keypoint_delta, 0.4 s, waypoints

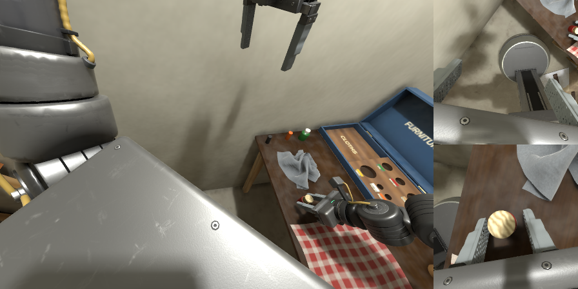R 328 553 135, -26 87 43, 85 -1 53, 46. L 101 136 333, 0 100 0, 58 0 -82, 110. Head 35 55. Camera 588, 0 82 57, 100 0 0

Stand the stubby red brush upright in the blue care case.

R500500500505500503495500496 L500500500500500500500500500
